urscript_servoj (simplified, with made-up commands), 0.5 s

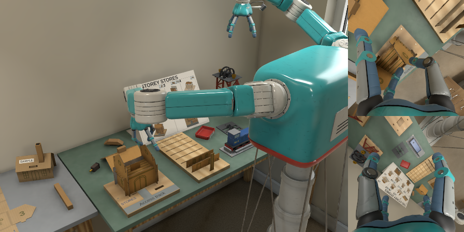R joints 105 46 -57 81 109 -116 -24, 446 -149 539, 0 0 -100, 0 100 0, 126, tips 0 -73 123, 72 0 123, 0 72 123, -72 0 123. L joints 66 78 -78 94 -80 70 -68, 457 402 204, -1 -14 -99, -10 -99 14, 22, tips 0 18 123, 90 0 114, 0 -17 123, -95 0 110. Torso joints 537. Base. Camera -500 1062 931, 67 -57 -47, -66 -75 -2
right: servoj([1.8319, 0.7977, -0.9955, 1.4183, 1.9014, -2.0184, -0.4274])
right: rq_move(0)
right: set_thumb([0.000, -0.073, 0.123])
right: set_index([0.072, 0.000, 0.123])
right: set_middle([0.000, 0.072, 0.123])
right: set_ring([-0.072, 0.000, 0.123])
left: servoj([1.1572, 1.3575, -1.3540, 1.6471, -1.3927, 1.2206, -1.1818])
left: rq_move(212)
left: set_thumb([0.000, 0.018, 0.123])
left: set_index([0.090, 0.000, 0.114])
left: set_middle([0.000, -0.017, 0.123])
left: set_ring([-0.095, 0.000, 0.110])
set_torso([0.537])
set_base([0.000, 0.000, 0.0000])

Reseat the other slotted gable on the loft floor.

left: servoj([1.1109, 1.3315, -1.3641, 1.6231, -1.4147, 1.1667, -1.1966])
left: rq_move(247)
left: set_thumb([0.000, 0.009, 0.123])
left: set_index([0.096, 0.000, 0.109])
left: set_middle([0.000, -0.007, 0.124])
left: set_ring([-0.096, 0.000, 0.108])
